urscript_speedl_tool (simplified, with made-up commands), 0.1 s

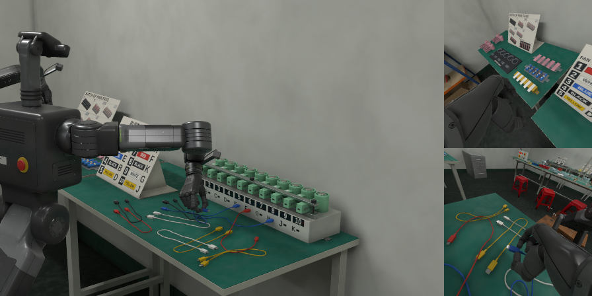R -58 707 1875, 36 92 -18, -44 0 -90, 2, tips 18 34 106, 19 57 108, 7 45 65, -10 42 58, -22 41 53. L -715 455 2397, 30 95 -1, 30 -11 -95, 14, tips 17 -27 107, 17 -67 108, 7 -44 74, -10 -40 66, -21 -39 59. Base. Camera 776, 0 25 97, 100 -1 0

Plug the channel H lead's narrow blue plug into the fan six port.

right: speedl(in_tool([0.101, -0.118, -0.002, 0.40, 0.03, -0.98]), a=5)
right: rq_move(255)
right: set_thumb([0.000, 0.000, 0.000])
right: set_index([0.000, 0.000, 0.000])
right: set_middle([0.000, 0.000, 0.000])
right: set_ring([0.003, -0.003, 0.012])
right: set_little([0.000, 0.000, 0.000])
left: speedl(in_tool([0.000, 0.000, 0.000, 0.00, 0.00, 0.00]), a=5)
left: rq_move(218)
left: set_thumb([0.000, 0.000, 0.000])
left: set_index([0.000, 0.000, 0.000])
left: set_middle([0.000, 0.000, 0.000])
left: set_ring([0.000, 0.000, 0.000])
left: set_little([0.000, 0.000, 0.000])
set_base([0.000, 0.000, 0.00])
